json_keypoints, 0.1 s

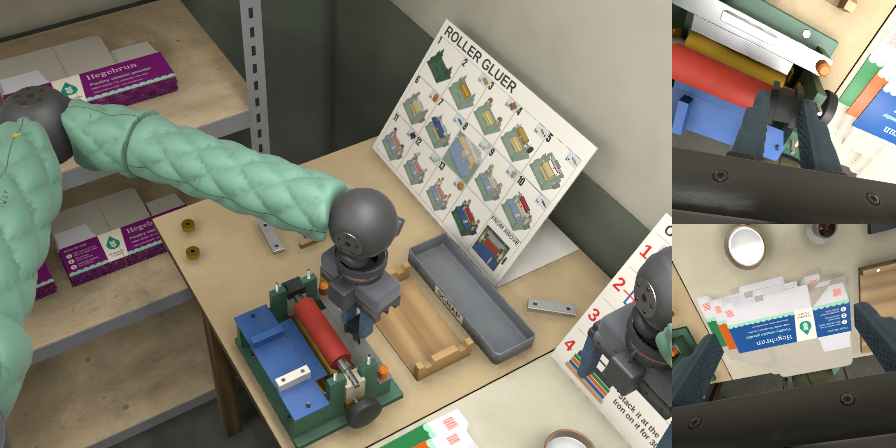R 752 2 304, 0 0 -100, 0 -100 0, 110. L 606 337 164, 0 0 -100, 23 -97 0, 24. Base. Camera 226 -247 1103, 35 59 -73, 87 -49 1
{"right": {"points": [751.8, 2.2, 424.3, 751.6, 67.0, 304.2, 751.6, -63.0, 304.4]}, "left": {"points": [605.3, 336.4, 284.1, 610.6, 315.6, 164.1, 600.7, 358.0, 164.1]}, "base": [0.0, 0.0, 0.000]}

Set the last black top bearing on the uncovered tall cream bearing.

{"right": {"points": [751.9, 2.3, 423.1, 751.7, 67.1, 303.0, 751.7, -62.9, 303.2]}, "left": {"points": [577.1, 299.9, 279.5, 577.6, 290.1, 159.5, 577.2, 310.1, 159.6]}}
